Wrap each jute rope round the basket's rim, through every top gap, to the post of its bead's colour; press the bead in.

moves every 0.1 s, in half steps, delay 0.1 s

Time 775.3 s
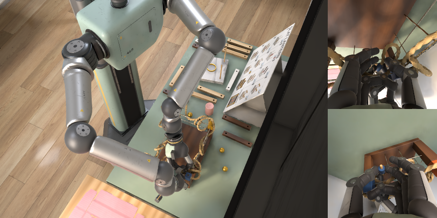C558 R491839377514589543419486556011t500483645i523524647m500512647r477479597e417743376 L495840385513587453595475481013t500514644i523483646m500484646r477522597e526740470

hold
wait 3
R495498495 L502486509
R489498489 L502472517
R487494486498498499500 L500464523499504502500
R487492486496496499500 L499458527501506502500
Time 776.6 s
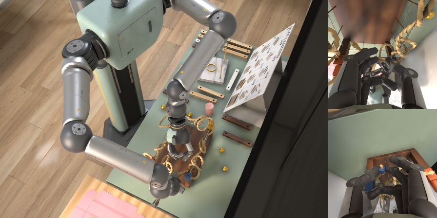C558 R487838371514591538414492551011t500483645i523524647m500512647r477479597e414740376 L495824394503589454594481470014t500516645i523481647m500484647r477522597e537728479

R495472488485490508500e525468507 L496440551506520514500
R499466489486492513500 L497442557505522514500
R499464489486492513500 L497444557505522514500e541474555
R499462487486492515500 L494450550505520514500e532476548
R497460487485492517500 L495458542505516512500
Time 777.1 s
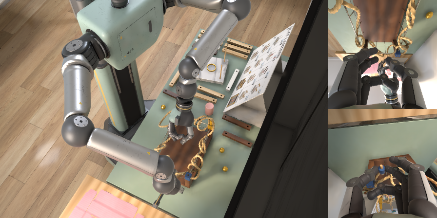C558 R485831366505596528410492544011t500483645i523524647m500512647r477479597e418732377 L494809407484590459588494453014t500516645i523481647m500484647r477522597e549720493

R501456490482494520500 L497474526
R503452490481494524500
R505446491480494528500 L499498502500502500500
R504450493482496526500e580464543 L501500502
R502468499489498516500e554474531
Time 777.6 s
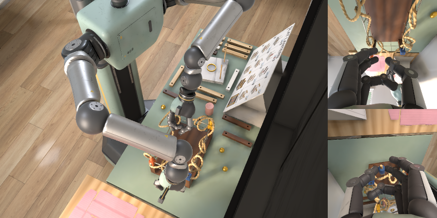C558 R485819362484598512411480540011t500483645i523524647m500512647r477479597e433722383 L493803413477590463584500446014t500516645i523481647m500484647r477522597e552717498

Re525494513
R497498503498500501500
hold
R499498502500500500500
hold
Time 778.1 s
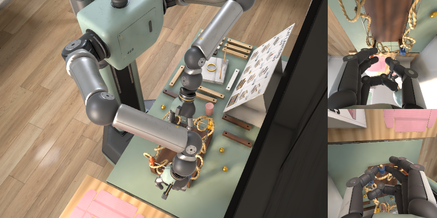C558 R485815361477597506412476541011t500483645i523524647m500512647r477479597e439718387 L493803413476590463584500446014t500516645i523481647m500484647r477522597e552717498

hold
R506488510483494487500
R510476517466488472500
R513466522460488464500
R513468520460488466500
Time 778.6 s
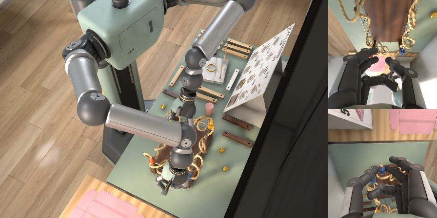C558 R487812363489599490408494538011t500483645i523524647m500512647r477479597e424713384 L494804413476590463584500446014t500516645i523481647m500484647r477522597e552717498

R508470510468490473500
R500472500478492482500
R494474492483494485500
R490476491487496488500
R491484495491498493500
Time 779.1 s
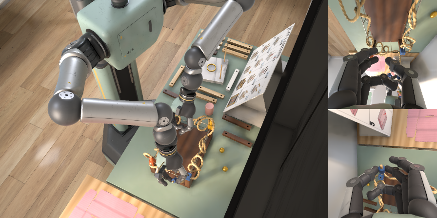C558 R488805363510594467407520529011t500483645i523524647m500512647r477479597e412711383 L494804413476590463584500446014t500516645i523481647m500484647r477522597e552717498

hold
hold
hold
hold
R494488498
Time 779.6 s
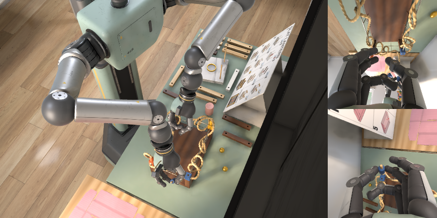C558 R488803362513592464407524528011t500483645i523524647m500512647r477479597e409710383 L493804413476590463584500446014t500516645i523481647m500484647r477522597e552717498

R491478493
R492474490
R492474490
R494474490
R494476492
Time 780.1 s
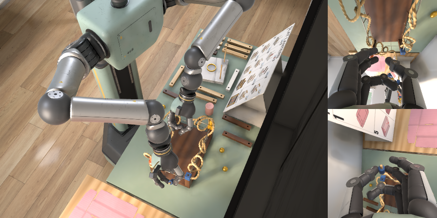C558 R486798359513592464407524528011t500483645i523524647m500512647r477479597e406709384 L493803413476590463584500446014t500516645i523481647m500484647r477522597e552717498

R495484496
hold
hold
hold
L502494461475496514500
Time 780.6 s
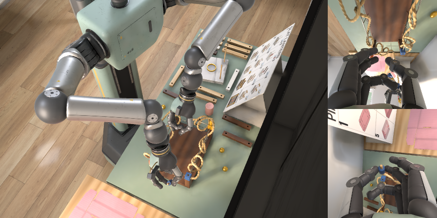C558 R485796358513592464407524528011t500483645i523524647m500512647r477479597e405708384 L493803413476590463584500446014t500516645i523481647m500484647r477522597e552717498

L503490420449492527500
L509490405439492535500
L510488403437492534500e538614527
Re506494502 L507492408442490532500
L500496417446490529500
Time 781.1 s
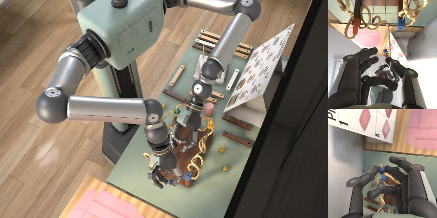C558 R485796358513592464407524528011t500483645i523524647m500512647r477479597e405709384 L494801390461556427588499452014t500516645i523481647m500484647r477522597e561737504

L495500426452492524500
L493506436459494520500
L490506439462494519500
L488508445464494517500
L490506468476496512500
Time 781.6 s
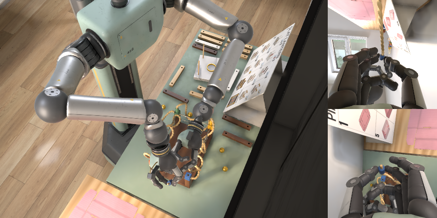C558 R485796358513592464407524528011t500483645i523524647m500512647r477479597e405707384 L492802369458513410591500458014t500516645i523481647m500484647r477522597e555769499

hold
L501494504498500501500
R501496504 L501496504
hold
hold
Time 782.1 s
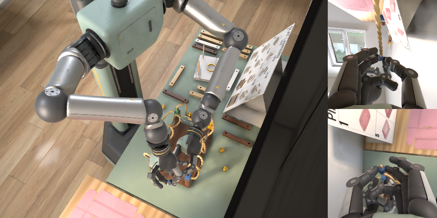C558 R485796358513592464407524528011t500483645i523524647m500512647r477479597e405707384 L492801368459509409591500458014t500516645i523481647m500484647r477522597e554771498

L491500493
L488502484
L485502479
L486502482
L492500490
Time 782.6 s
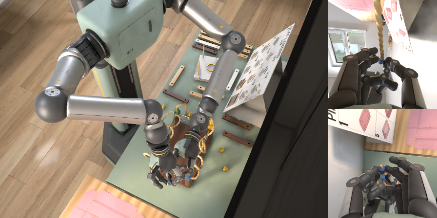C558 R485796358513592464407524528011t500483645i523524647m500512647r477479597e405707384 L489802363458508409591500458014t500516645i523481647m500484647r477522597e551772495

hold
L501498504
hold
Lt500494500m500508500
Lm500512498
